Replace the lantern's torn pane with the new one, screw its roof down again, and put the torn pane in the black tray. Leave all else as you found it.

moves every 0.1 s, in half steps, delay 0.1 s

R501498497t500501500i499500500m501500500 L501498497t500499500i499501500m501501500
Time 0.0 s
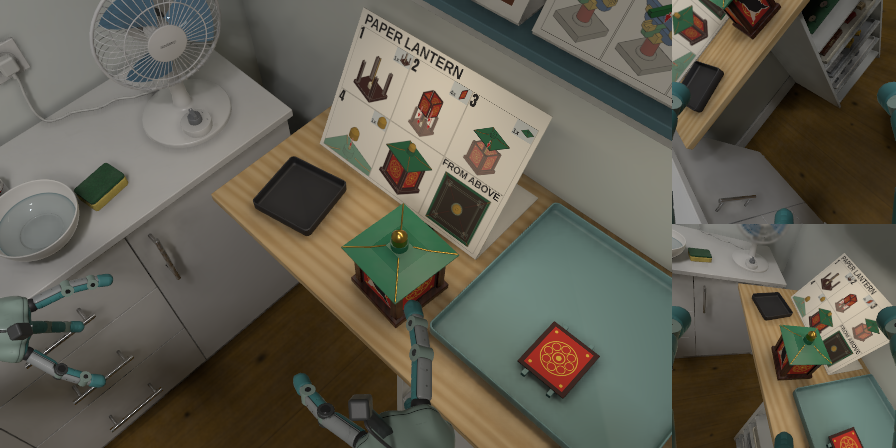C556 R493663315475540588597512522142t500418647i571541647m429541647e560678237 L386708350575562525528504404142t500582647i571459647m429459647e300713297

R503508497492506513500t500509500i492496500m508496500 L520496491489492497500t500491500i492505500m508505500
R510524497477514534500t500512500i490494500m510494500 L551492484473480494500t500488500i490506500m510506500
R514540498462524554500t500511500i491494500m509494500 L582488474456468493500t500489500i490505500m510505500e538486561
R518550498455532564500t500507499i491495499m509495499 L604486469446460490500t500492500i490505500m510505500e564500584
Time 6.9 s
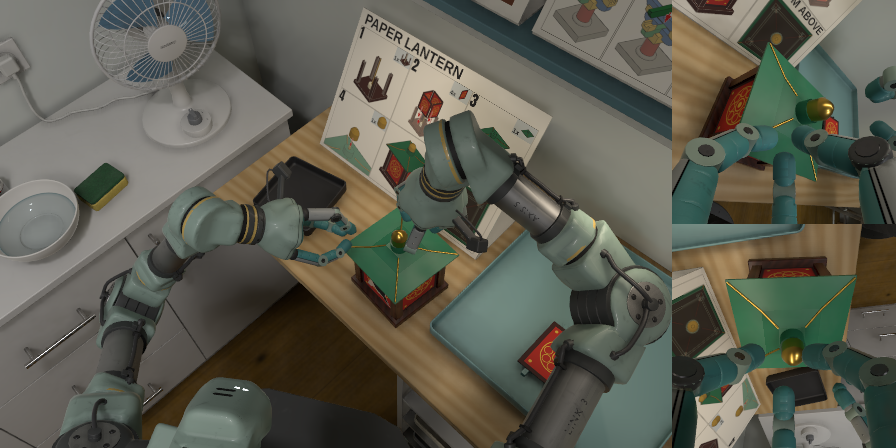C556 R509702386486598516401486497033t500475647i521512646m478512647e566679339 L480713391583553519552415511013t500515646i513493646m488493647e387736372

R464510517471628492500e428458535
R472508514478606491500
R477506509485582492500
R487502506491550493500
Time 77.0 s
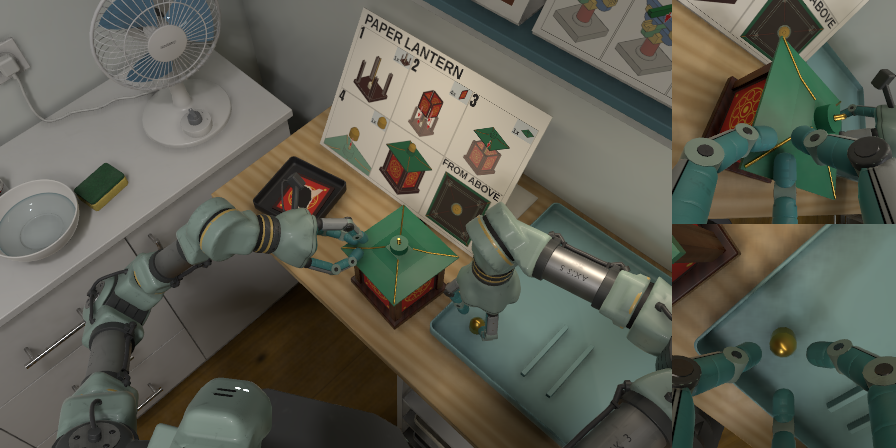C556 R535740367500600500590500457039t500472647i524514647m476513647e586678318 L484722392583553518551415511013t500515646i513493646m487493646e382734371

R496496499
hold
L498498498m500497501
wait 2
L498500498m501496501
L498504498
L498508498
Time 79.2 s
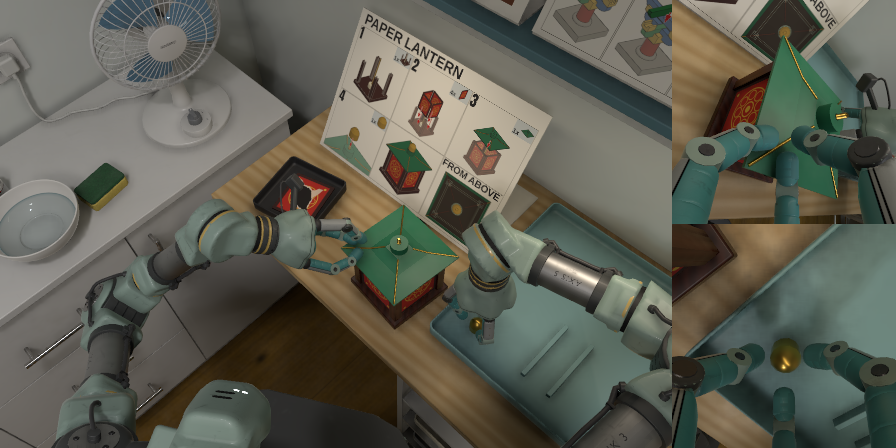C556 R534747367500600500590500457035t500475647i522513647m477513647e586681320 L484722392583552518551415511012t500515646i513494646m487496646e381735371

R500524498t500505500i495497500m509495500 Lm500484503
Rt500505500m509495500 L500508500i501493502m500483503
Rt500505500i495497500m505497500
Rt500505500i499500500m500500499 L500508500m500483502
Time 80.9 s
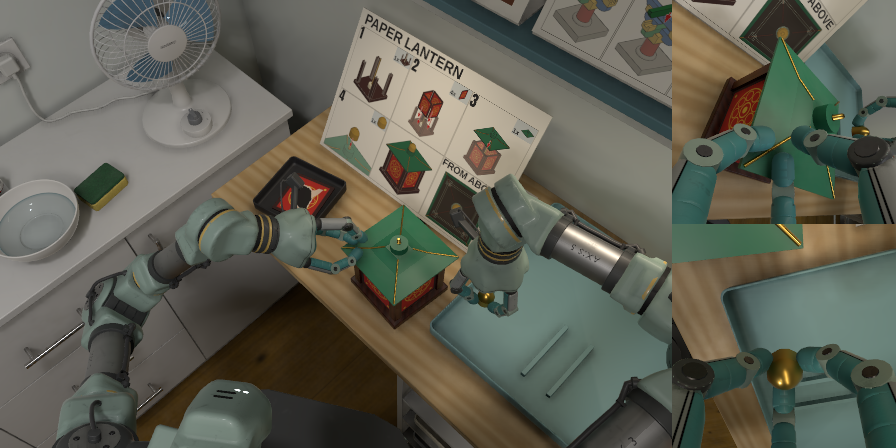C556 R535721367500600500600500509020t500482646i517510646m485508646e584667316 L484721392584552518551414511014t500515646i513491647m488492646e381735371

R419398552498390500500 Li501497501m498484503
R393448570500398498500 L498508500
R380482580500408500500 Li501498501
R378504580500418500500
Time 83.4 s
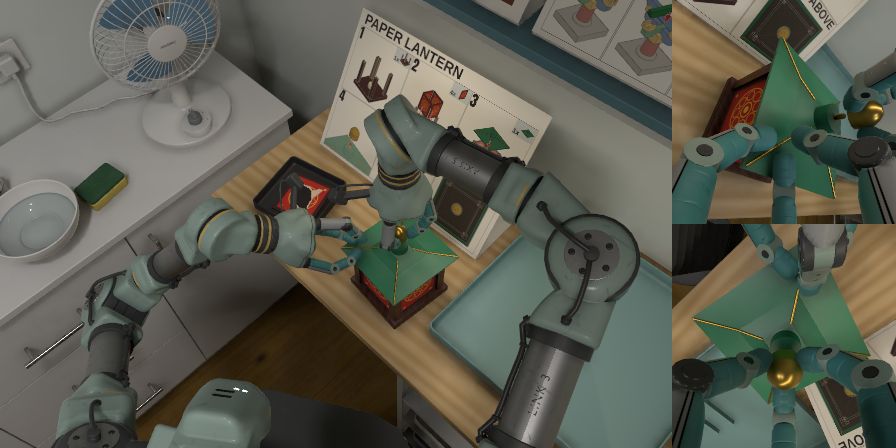C556 R503711389500600500542500591020t500482646i517510646m485509646e552653340 L484722392584552518551415511014t500515646i513492646m487493646e381735371

hold
R500506502
R498502500
R498500498
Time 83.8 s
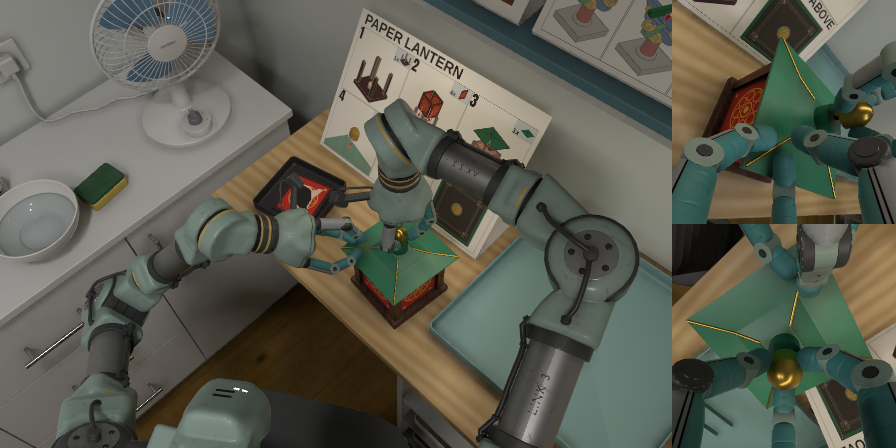C556 R503713390501600500542500591020t500482646i517510646m485509646e552654340 L484722392584552518551415511014t500515646i513492646m487493646e381735371

R497498496
R497498494
R501498494 Lm497483504
R503498493
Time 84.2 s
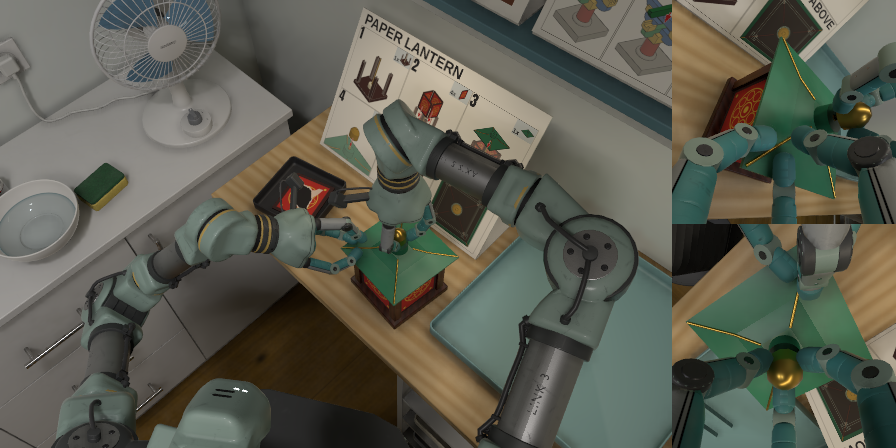C556 R502713389501600500542500591020t500482646i517510646m485509646e552655340 L484722392584552518551415511014t500515646i513492646m487493646e381735371

R503498495 Lm496483504
R504498499
hold
R502500502
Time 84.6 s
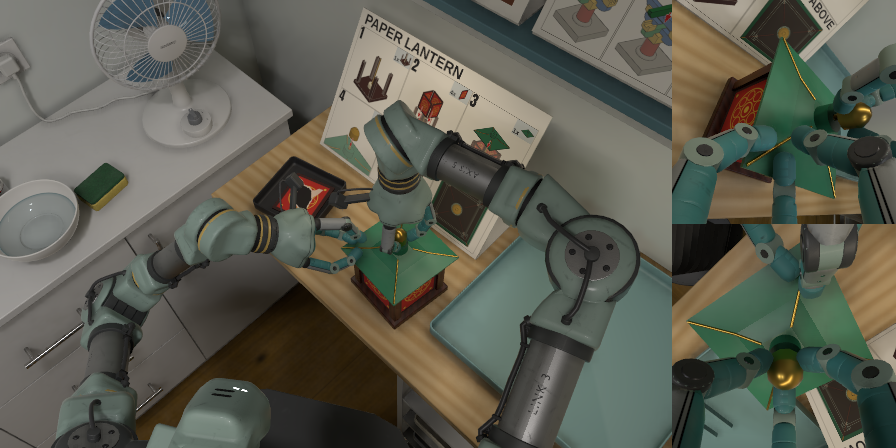C556 R503713389500600500542500591020t500482646i517510646m485509646e553655340 L484722392584552518551414511014t500515646i513492646m487493647e381735371

R500502500
R500506498
R499508496
R499510496
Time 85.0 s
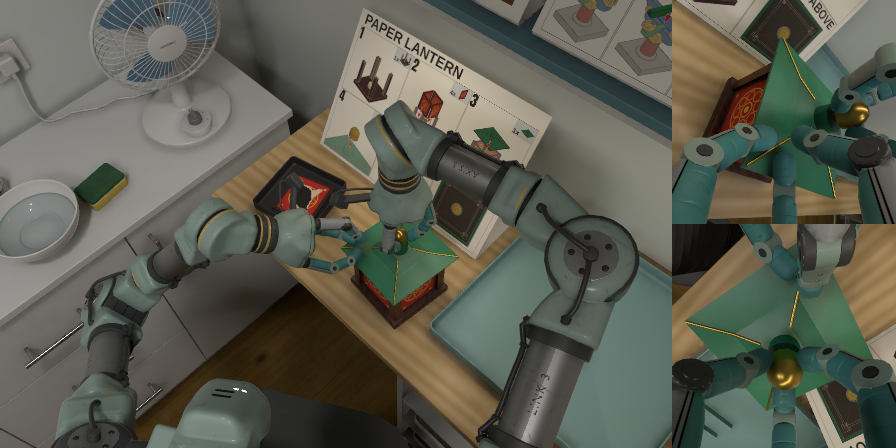C556 R503714389501600500542500591020t500482646i517510646m485509646e553655340 L484722392584552518551414511014t500515646i513492646m487493647e381735371

Lm496482503
hold
hold
R500502498500522500500t500512494i481491490m518491490
R500502498500548500500t500513494i480490489m519490490
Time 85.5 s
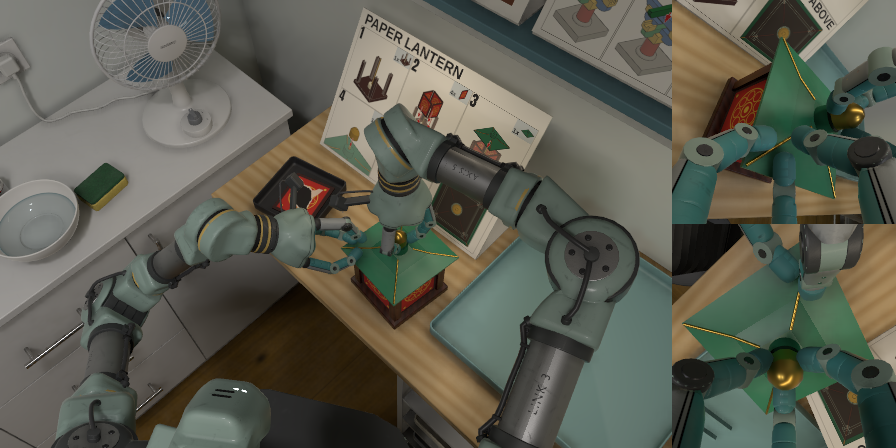C556 R503714389501600500542500591020t500482646i517510646m485509646e553656340 L484722392584552518551414511014t500515646i513492646m487493647e381735371

R500502498500590500500m519490489e501520508
R502502498500626500500 Lm495482502
R502502498500652500500
R502502498500664500500 Lm495482503
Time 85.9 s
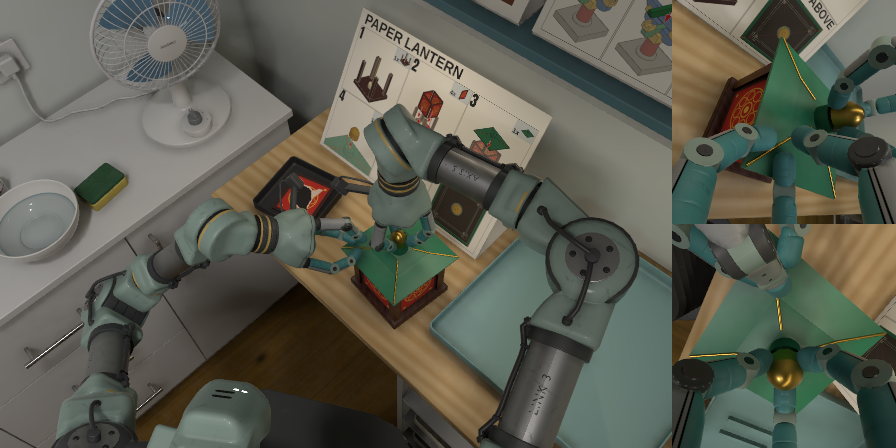C556 R503714389500600500578500563020t500482646i517510646m486509646e553657341 L484722392584552518551414511014t500515646i513492646m487493646e381735371

R502502498500668500500
R502502500500668500500
R502502500502668500500
R502502500502668500500
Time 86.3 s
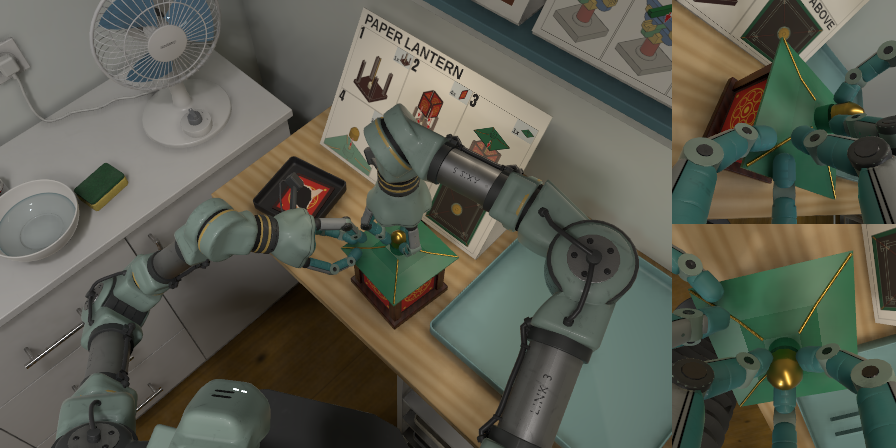C556 R502715389500600500598500480020t500482646i517509646m486509646e554660342 L484722392584552518551415511014t500515646i513492646m487493646e381735371

R504502499502668500500e503530510 Lm496482504
R504502499500670500500
R504502499500670500500
R504502497500670500500
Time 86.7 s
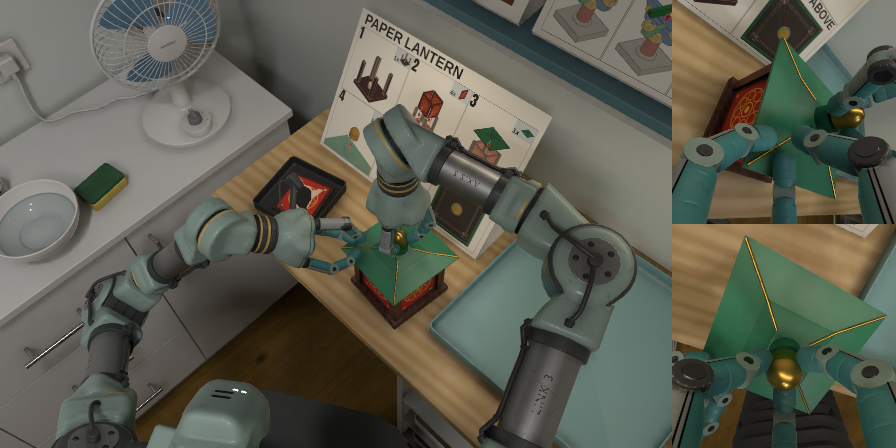C556 R502715389500600500547500412020t500482646i517509646m486509646e554663343 L484722392584552518551414511014t500515646i513492646m487493646e381735371

R504502497500668500500
R504502497500668500500
R504502497500668500500t500514493i480492490m518490490e500538512
R504502497500670500500
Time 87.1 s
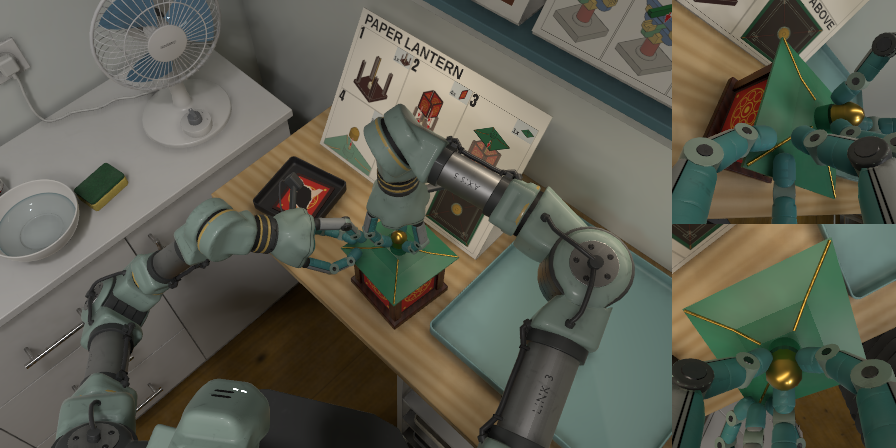C556 R502715390500600500461500408020t500482646i516509646m485508646e555667344 L484722392584552518551414511014t500515646i513492646m487493647e381735371

R503502495500670500500
R503502495500670500500
R503502495500668500500
R503502495500668500500
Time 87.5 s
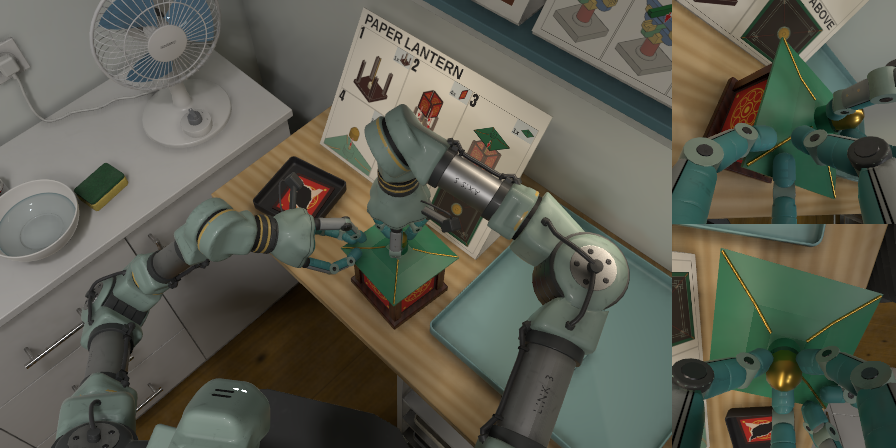C556 R502715390500600501404500473020t500482646i515510646m484508646e555672345 L484722392584552518551414511014t500515646i513492646m487492647e381735371

R501502496500668500500i482490490m520491489
R501502496498662500500
R501502496498632500500
R502502498498594500500t500510496i486492493m516492493
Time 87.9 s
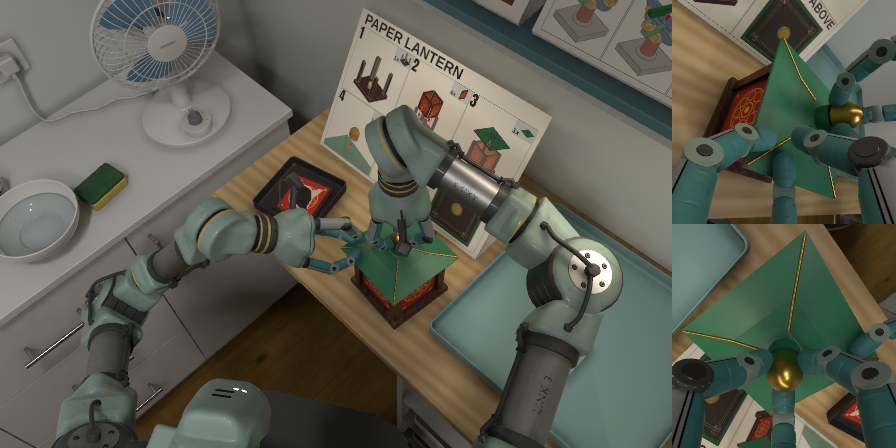C556 R503715390500600500418500557020t500482645i515511646m484509646e554677347 L484722392584552518551414511014t500515646i513492646m487492647e381735371

R502502498500556500500t500503499i495497498m505497498
Rt500499500i500501500m499500500
R501502496500508500500t500498500i501501500m498501500
R502502498498484500500t500497500i502502500m497501500
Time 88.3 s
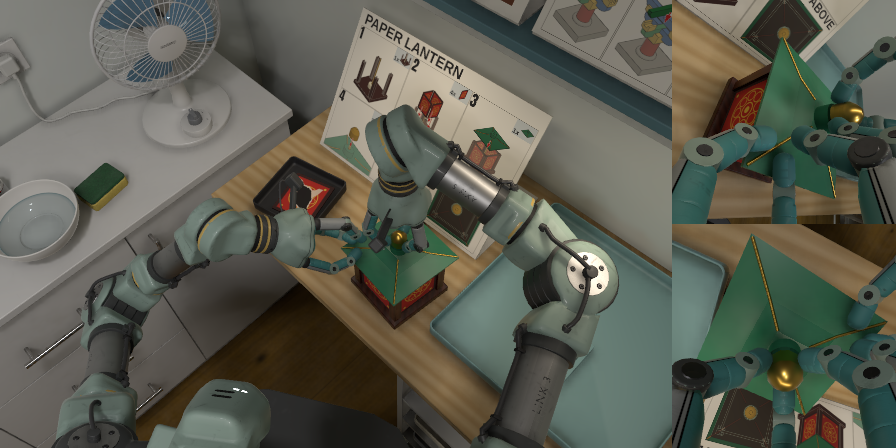C556 R503715389500600500440500580023t500481646i517511647m483510647e554679347 L484722392584552518551415511014t500515646i513492646m487492647e381735371

R502500498498440500500t500497500i502501500m498501500
R500498498500394500500 Lm497482504
R500496498500358500500m498502500
R500498498500340500500t500499501i502500500
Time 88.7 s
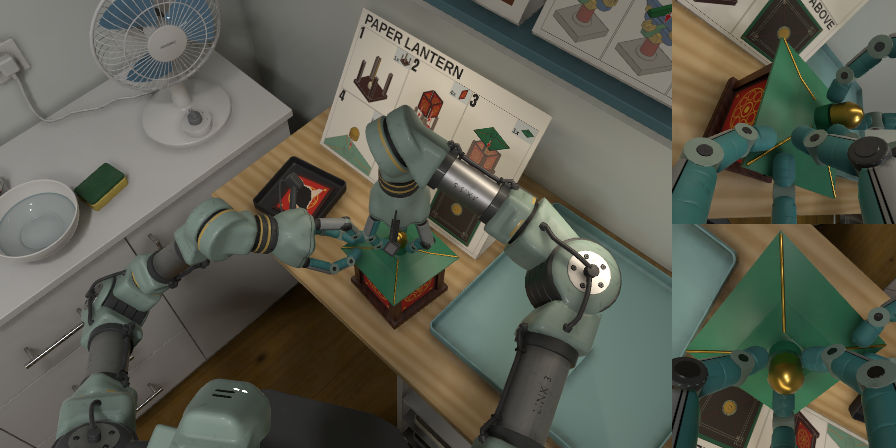C556 R503715389500600500418500557029t500478646i519513647m480511647e554678347 L484722392584552518551415511014t500515646i513492646m487493647e381735371

R502498498500336500500
R502498500500334500500t500498501
R502498498500334500500t500499500 Lm496481503
R502498500500334500500t500499500
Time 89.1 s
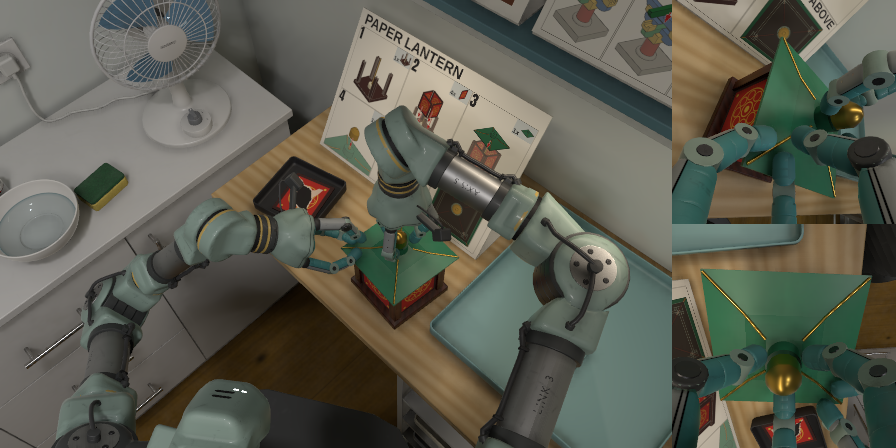C556 R503715389501600500404501473032t500476647i521513647m479512647e555672345 L484722392584552518551415511014t500515646i513492646m487493647e381735371

R500498498498334500500
R500498498498334500500
R500498498498332500500 Lm495481503
R502498500500332502500e497482496
